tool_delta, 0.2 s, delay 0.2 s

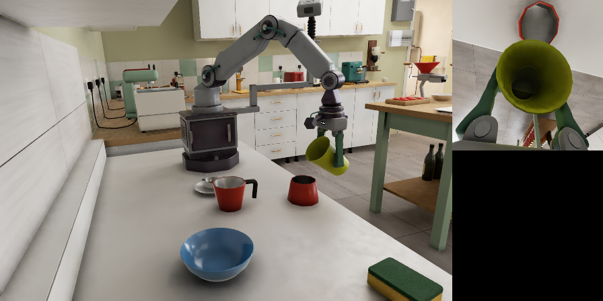R 283 273 815, 0 100 2, -31 -2 95, 77. Camera 391, -1 28 96, 100 5 0

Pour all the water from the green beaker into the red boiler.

R504500499501497500490
